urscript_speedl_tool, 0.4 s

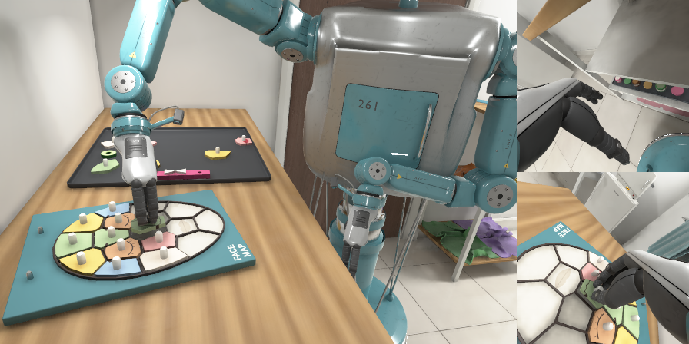R -177 327 511, 0 100 1, 28 0 -96, 4, tips 15 38 124, 24 57 125, 6 58 125. L 251 527 663, 4 99 14, 31 -14 94, 96, tips 15 12 123, 21 -106 124, 4 -106 125. Base. Camera 1181, 2 42 91, 100 -6 0

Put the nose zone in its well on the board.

speedl(in_tool([0.000, 0.003, 0.005, 0.00, 0.00, 0.00]), a=5) # right
rq_move(255) # right
set_thumb([0.000, 0.000, 0.000]) # right
set_index([0.000, 0.000, 0.000]) # right
set_middle([0.000, 0.000, 0.000]) # right
speedl(in_tool([0.000, 0.000, 0.000, 0.00, 0.00, 0.00]), a=5) # left
rq_move(0) # left
set_thumb([0.000, 0.000, 0.000]) # left
set_index([0.000, 0.000, 0.000]) # left
set_middle([0.000, 0.000, 0.000]) # left
set_base([0.000, 0.000, 0.000])
